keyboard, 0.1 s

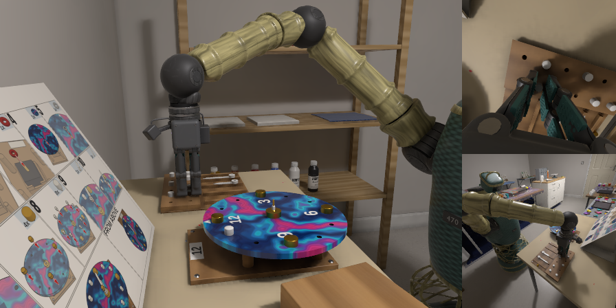R -97 248 699, 0 100 1, -15 -1 99, 17. Camera 284, -1 25 97, 100 2 0

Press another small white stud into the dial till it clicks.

> f1
